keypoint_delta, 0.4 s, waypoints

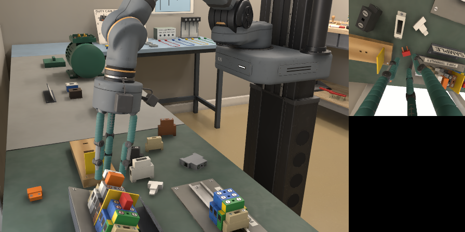R -139 375 672, -13 98 -16, 98 10 -18, 42. Base. Camera 437, 0 35 94, 100 -1 0

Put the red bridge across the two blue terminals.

R498541496501500497502500503 B500500500
